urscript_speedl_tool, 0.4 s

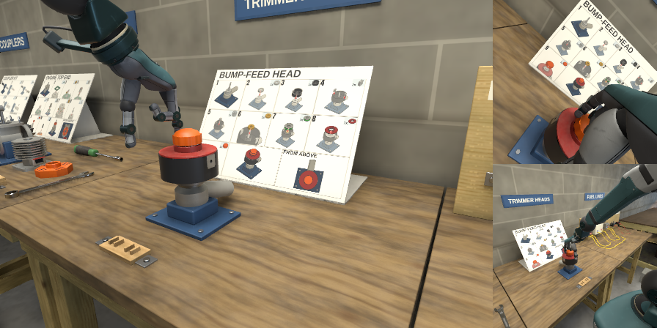R -154 99 520, 0 100 0, 62 0 78, 55, tips 15 0 124, 16 95 125, 6 44 74. Base. Camera 263, -1 29 96, 100 2 0

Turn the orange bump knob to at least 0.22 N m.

speedl(in_tool([-0.028, 0.024, 0.000, 0.00, 0.00, 0.06]), a=5)
rq_move(110)
set_thumb([0.000, 0.000, 0.000])
set_index([-0.005, -0.004, -0.001])
set_middle([0.000, 0.000, 0.000])
set_base([0.000, 0.000, 0.000])
